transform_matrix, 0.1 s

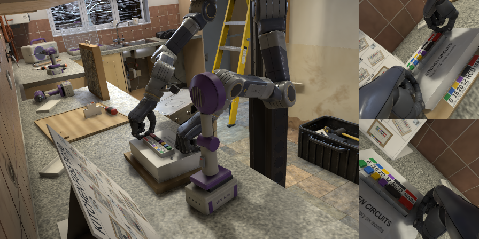R 570 129 976, 0 0 -100, 99 16 0, 0, tips 19 42 103, 19 55 108, 6 45 70, -10 41 62, -21 40 56. L 498 322 971, 0 -1 -100, -94 33 -1, 0, tips 18 -40 104, 19 -53 104, 7 -44 70, -10 -41 62, -21 -40 56. Base. Camera 868 1016 1402, -41 -83 -37, -87 48 -10
right matrix: -0.157 0.988 0.004 0.570 0.988 0.157 0.001 0.129 0.000 0.004 -1.000 0.976; gripper: 0.000; thumb: 0.019 0.042 0.103; index: 0.019 0.055 0.108; middle: 0.006 0.045 0.070; ring: -0.010 0.041 0.062; little: -0.021 0.040 0.056
left matrix: -0.329 -0.944 0.004 0.498 -0.944 0.329 -0.006 0.322 0.004 -0.006 -1.000 0.971; gripper: 0.000; thumb: 0.018 -0.040 0.104; index: 0.019 -0.053 0.104; middle: 0.007 -0.044 0.070; ring: -0.010 -0.041 0.062; little: -0.021 -0.040 0.056
base: 0.000 0.000 0.000

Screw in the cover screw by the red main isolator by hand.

right matrix: -0.156 0.988 0.003 0.569 0.988 0.156 0.000 0.128 0.000 0.002 -1.000 0.975; thumb: 0.019 0.037 0.104; index: 0.019 0.056 0.107; middle: 0.006 0.045 0.069; ring: -0.010 0.041 0.063; little: -0.021 0.040 0.055
left matrix: -0.329 -0.944 -0.005 0.497 -0.944 0.329 -0.005 0.322 0.006 0.004 -1.000 0.963; thumb: 0.018 -0.039 0.106; index: 0.018 -0.055 0.107; middle: 0.007 -0.044 0.069; ring: -0.010 -0.041 0.061
